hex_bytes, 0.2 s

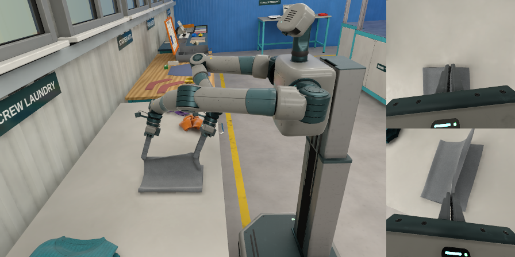R -35 734 1141, -43 84 -32, -10 31 95, 4. L -297 734 1162, -34 90 -28, -6 28 96, 6. Base. Camera 1632, -3 46 89, 100 6 0

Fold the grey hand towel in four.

79D8B388F8538037FFFFF7B18B889E8448097FDF1E800800800
